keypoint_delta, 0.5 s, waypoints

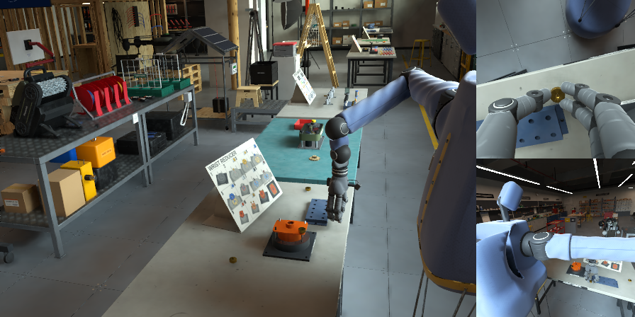R 361 820 1572, -1 100 0, -56 0 -83, 14, tips 0 -19 176, 15 18 177, -15 18 177. Base. Camera 871, -2 33 94, 100 5 0

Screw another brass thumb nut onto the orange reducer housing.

R477457493484500490515499507t500507497i500495499m500493498 B500500500
